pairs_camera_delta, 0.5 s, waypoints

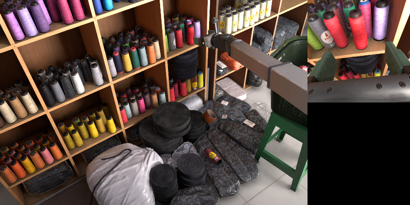R 270 -359 1490, -49 -34 80, 84 -44 33, 94. Camera 1426, -10 -74 -66

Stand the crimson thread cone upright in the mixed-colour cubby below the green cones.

done
